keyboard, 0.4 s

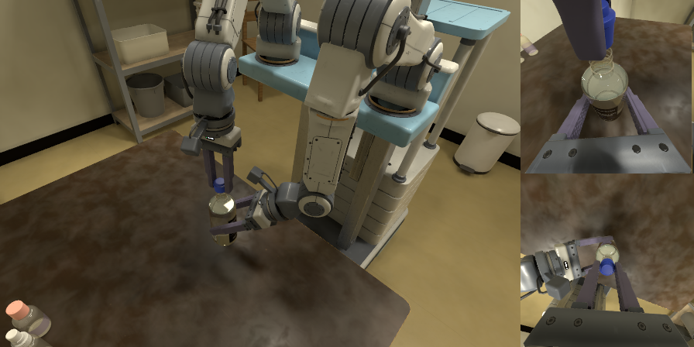R -68 420 427, 0 100 0, -91 0 42, 27. L -73 536 429, -78 58 22, 27 0 96, 60. Camera 604, 2 67 74, 100 -3 0

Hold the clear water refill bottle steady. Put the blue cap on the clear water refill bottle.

R> f9 x27 L> x10
